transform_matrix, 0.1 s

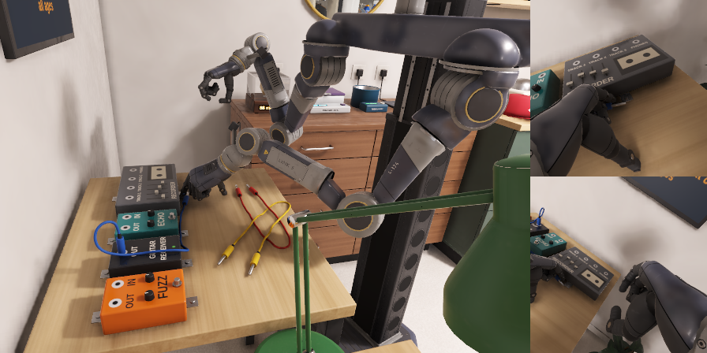R 323 -410 222, 27 15 -95, 96 -8 26, 14, tips 17 26 106, 17 67 108, 6 43 74, -10 40 66, -22 39 60. L 430 -249 13, -11 -39 -92, -96 28 0, 72, tips 15 12 123, 15 -105 124, 6 -43 74, -10 -40 66, -22 -39 60. Base. Camera 760 566 475, -50 -76 -42, -85 53 6
right matrix: 0.039 0.963 0.266 0.323 0.985 -0.082 0.152 -0.410 0.168 0.256 -0.952 0.222; gripper: 0.014; thumb: 0.017 0.026 0.106; index: 0.017 0.067 0.108; middle: 0.006 0.043 0.074; ring: -0.010 0.040 0.066; little: -0.022 0.039 0.060
left matrix: -0.261 -0.959 -0.112 0.430 -0.878 0.284 -0.386 -0.249 0.402 -0.003 -0.916 0.013; gripper: 0.072; thumb: 0.015 0.012 0.123; index: 0.015 -0.105 0.124; middle: 0.006 -0.043 0.074; ring: -0.010 -0.040 0.066; little: -0.022 -0.039 0.060
base: 0.000 0.000 0.000

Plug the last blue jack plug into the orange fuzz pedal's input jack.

right matrix: 0.039 0.963 0.267 0.323 0.985 -0.082 0.151 -0.410 0.167 0.257 -0.952 0.222; thumb: 0.017 0.027 0.106; index: 0.017 0.068 0.108; little: -0.021 0.039 0.060
left matrix: -0.260 -0.959 -0.113 0.433 -0.878 0.284 -0.386 -0.240 0.403 -0.002 -0.915 0.013; gripper: 0.071; thumb: 0.015 0.013 0.123; index: 0.016 -0.105 0.124; little: -0.021 -0.039 0.059
